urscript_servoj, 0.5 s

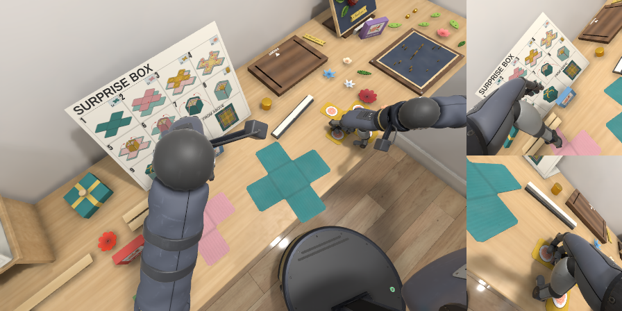R joints 56 38 -75 117 39 -74 50, 471 -70 2, -8 -4 -100, 89 44 -9, 31, tips 16 15 108, 16 78 107, 6 43 74, -10 40 66, -21 39 59. L joints 38 62 -9 119 62 -97 30, 492 362 216, 0 0 -100, -100 0 0, 96, tips 15 12 123, 21 -106 124, 4 -106 125, -13 -107 122, -28 -104 102. Torso joints 634. Base. Camera 263 346 653, 40 -9 -91, -36 -93 -6
servoj([0.9702, 0.6654, -1.3082, 2.0415, 0.6777, -1.2931, 0.8711]) # right
rq_move(173) # right
set_thumb([0.016, 0.015, 0.108]) # right
set_index([0.016, 0.078, 0.107]) # right
set_middle([0.006, 0.043, 0.074]) # right
set_ring([-0.010, 0.040, 0.066]) # right
set_little([-0.021, 0.039, 0.059]) # right
servoj([0.6664, 1.0836, -0.1656, 2.0746, 1.0777, -1.6869, 0.5211]) # left
rq_move(0) # left
set_thumb([0.015, 0.012, 0.123]) # left
set_index([0.021, -0.106, 0.124]) # left
set_middle([0.004, -0.106, 0.125]) # left
set_ring([-0.013, -0.107, 0.122]) # left
set_little([-0.028, -0.104, 0.102]) # left
set_torso([0.634])
set_base([0.000, 0.000, 0.0000])

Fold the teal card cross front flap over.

servoj([1.0760, 0.6411, -1.2822, 2.1001, 0.8373, -1.3724, 0.8090]) # right
rq_move(171) # right
set_thumb([0.016, 0.015, 0.107]) # right
set_index([0.016, 0.079, 0.108]) # right
set_ring([-0.010, 0.041, 0.065]) # right
servoj([0.6678, 1.0830, -0.1667, 2.0734, 1.0775, -1.6874, 0.5205]) # left
